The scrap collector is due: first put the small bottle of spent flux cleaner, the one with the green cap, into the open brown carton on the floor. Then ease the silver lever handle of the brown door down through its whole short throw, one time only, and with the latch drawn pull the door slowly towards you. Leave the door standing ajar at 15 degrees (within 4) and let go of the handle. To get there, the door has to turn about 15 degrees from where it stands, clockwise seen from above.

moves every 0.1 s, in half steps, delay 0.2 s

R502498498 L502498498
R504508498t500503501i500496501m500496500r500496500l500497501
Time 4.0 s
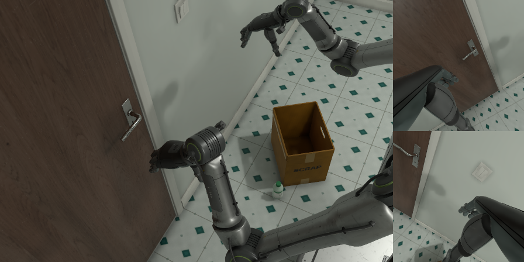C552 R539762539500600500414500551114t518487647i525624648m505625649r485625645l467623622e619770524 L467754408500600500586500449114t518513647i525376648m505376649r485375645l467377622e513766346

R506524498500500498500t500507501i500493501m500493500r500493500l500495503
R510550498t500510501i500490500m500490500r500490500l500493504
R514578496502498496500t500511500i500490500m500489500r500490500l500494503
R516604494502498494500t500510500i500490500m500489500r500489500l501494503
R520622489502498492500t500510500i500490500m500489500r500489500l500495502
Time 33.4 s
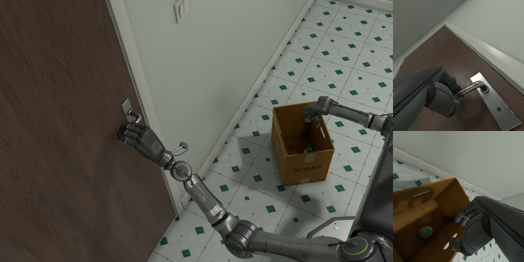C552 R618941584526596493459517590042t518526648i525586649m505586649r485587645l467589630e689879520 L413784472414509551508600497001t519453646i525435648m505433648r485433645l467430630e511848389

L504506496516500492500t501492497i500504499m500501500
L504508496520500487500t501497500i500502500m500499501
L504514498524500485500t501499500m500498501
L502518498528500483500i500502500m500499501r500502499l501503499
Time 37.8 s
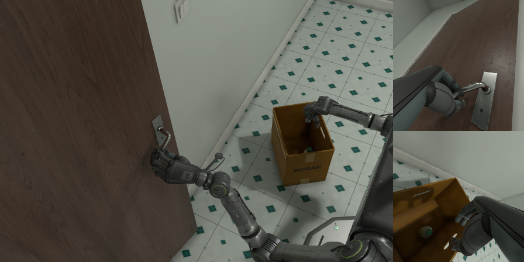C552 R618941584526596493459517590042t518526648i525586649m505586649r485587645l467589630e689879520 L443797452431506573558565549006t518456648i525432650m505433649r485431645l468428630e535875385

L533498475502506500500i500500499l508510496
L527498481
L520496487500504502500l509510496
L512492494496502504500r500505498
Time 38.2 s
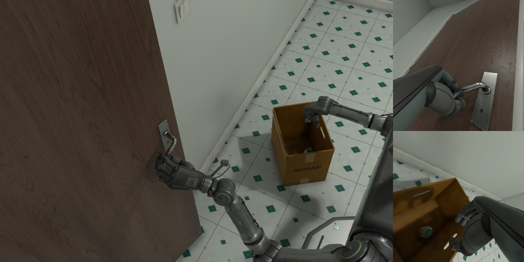C552 R618941584526596493459517590042t518526648i525586649m505586649r485587645l467589630e689879520 L447797447434506575559566547006t518456648i525433649m505433649r486432645l469428630e536878380

L504490498490502510500
L502484498486500516500l510508496
L500478494481500523500
L498474492477500527500r500501499l508505498
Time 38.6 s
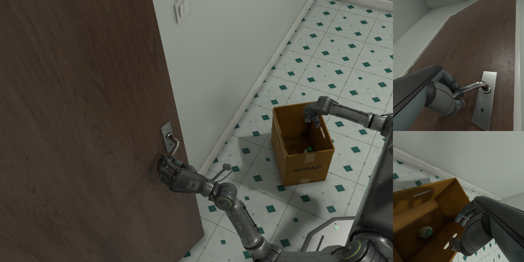C552 R618941584526596493459517590042t518526648i525586649m505586649r485587645l467589630e689879520 L448797446435507575557570543006t518456648i525432649m505433649r486435644l470432629e535878377

L494476490473500529500r499497501l507502499
R500498498 L490478488471500529500r499496502l506500499
R498496498 L492476486471500531500l505499499
L494474488471500531500r500498501l504499500
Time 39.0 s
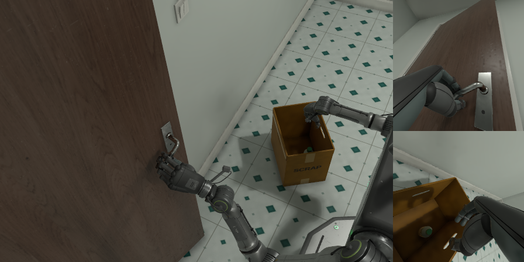C552 R619941584526596493459517590042t518526648i525586649m505586649r485587645l467589630e689879520 L447793445433507574544584531006t518456648i525432649m505433649r485433644l476435627e529877371

R502496500 L496474490471500531500l503498500
L496474492471500531500l502498501
R502498500 L498472494471500531500l501498500
L498472494471500529500l500497501
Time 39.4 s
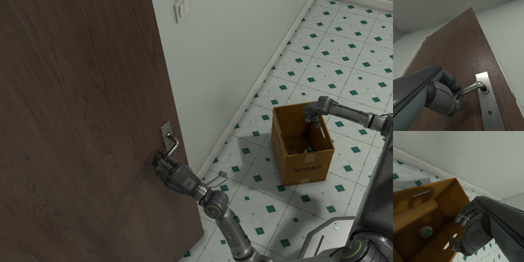C552 R618941584526596493459517590042t518526648i525586649m505586649r485587645l467589630e689879520 L446789444432508573528595515006t518456648i525432649m505433649r485431645l476433628e523874364

R500498498 L498476496473502527500
L500478496477502523500l499496501
L500484496483502518500l498496501
L502486496488500514500l494498501
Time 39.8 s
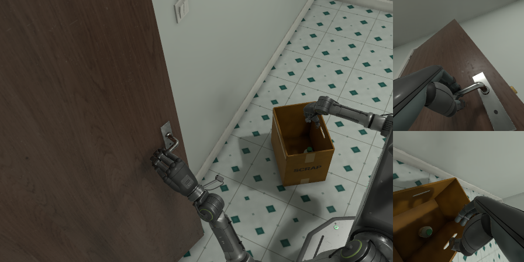C552 R618941584526596493459517590042t518526648i525586649m505586649r485587645l467589630e689879520 L445785443431509571512599500006t518456648i525432649m505433649r485430645l476431629e518870358

L502490496492500508500l494499501
hold
Ll497500500
hold
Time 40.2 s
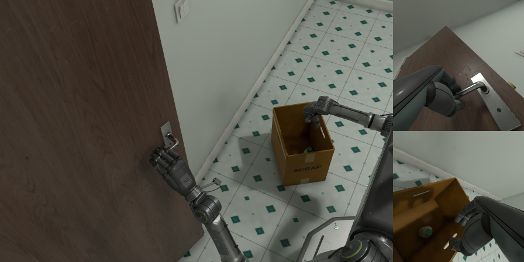C552 R618941584526596493459517590042t518526648i525586649m505586649r485587645l467589630e689879520 L445783443430509571506600494006t518456648i525432649m505433649r485431645l469429630e516868356

hold
hold
L500498498
L500500500
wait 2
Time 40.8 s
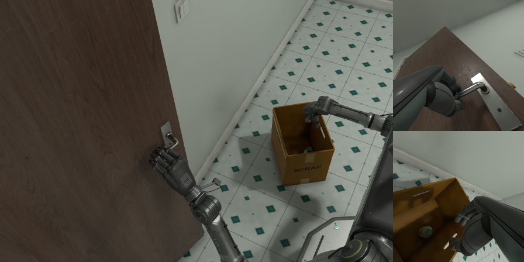C552 R618941584526596493459517590042t518526648i525586649m505586649r485587645l467589630e689879520 L445783443430509571506600494006t518457648i525432649m505433649r485431645l467429630e516868356

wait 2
Lt500504500i500496501m500495500r500496500l500496500
Lt500507500i500493501m500492500r500493500l500493500
Lt500510500i500490500m500489500r500490500l500490500
Lt500511500i500489500m500489500r500489500l500489500
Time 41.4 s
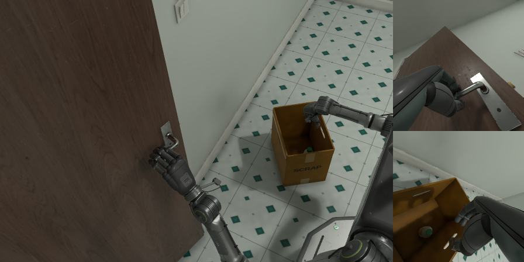C552 R618941584526596493459517590042t518526648i525586649m505586649r485587645l467589630e689879520 L445784444430509571506600494013t518460648i525429649m505429649r485428645l467426630e516868357

Lt500510500i500490500m500490500r500490500l500490500
hold
Li500497500
hold
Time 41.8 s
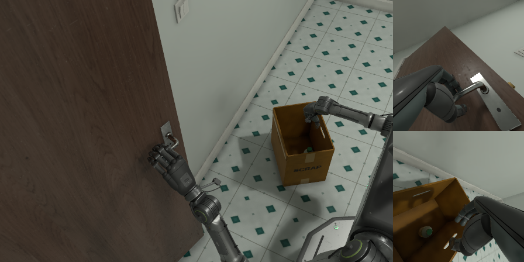C552 R618941584526596493459517590042t518526648i525586649m505586649r485587645l467589630e689879520 L445784444430509571506600494036t518471648i525417649m505417649r485416645l467414630e516868357

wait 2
L506498492
L515498482
L529498469
L541498457
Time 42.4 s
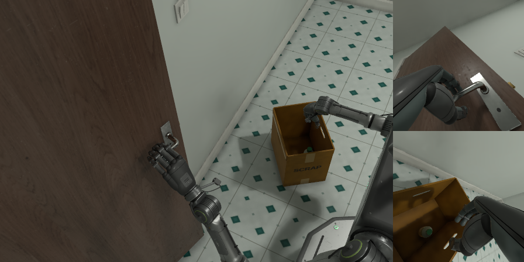C552 R618941584526596493459517590042t518526648i525586649m505586649r485587645l467589630e689879520 L446784443430509571506600494040t518473648i525416649m505415649r485415645l467412630e516868356

L553498447
L562500434
L572498426
L574498422
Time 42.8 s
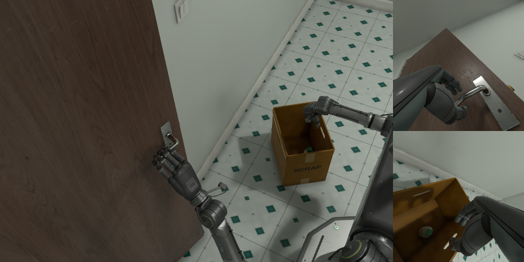C552 R618941584526596493459517590042t518526648i525586649m505586649r485587645l467589630e689879520 L452784436430509571506600494040t518473648i525416649m505415649r485415645l467412630e518871348

L568498430
L554498444
L537498463
L521498479
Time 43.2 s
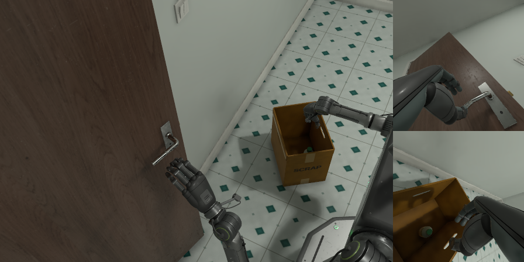C552 R619941584526596493459517590042t518526648i525586649m505586649r485587645l467589630e689879520 L465783424430509571506600494040t518473648i525416649m505415649r485415645l467412630e520873335

L510498490
hold
hold
hold
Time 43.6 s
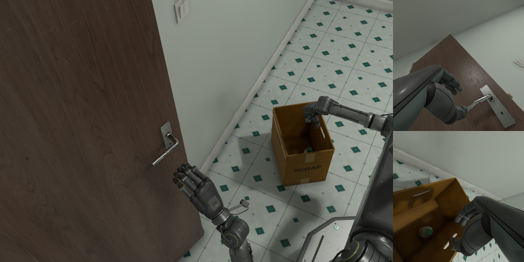C552 R618941584526596493459517590042t518526648i525586649m505586649r485587645l467589630e689879520 L467783421430509571506600494040t518473648i525416649m505415649r485415645l467412630e521873332

hold
hold
hold
hold
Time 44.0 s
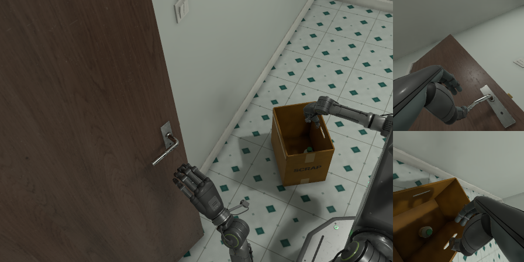C552 R618941584526596493459517590042t518526648i525586649m505586649r485587645l467589630e689879520 L467783421430509571506600494040t518473648i525416649m505415649r485415645l467412630e521873332

hold
hold
hold
hold
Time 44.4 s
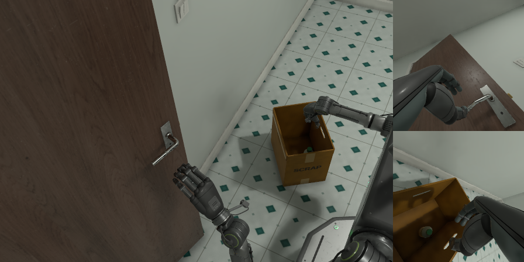C552 R618941584526596493459517590042t518526648i525586649m505586649r485587645l467589630e689879520 L467784421430509571506600494040t518473648i525416649m505415649r485415645l467412630e521873332

done
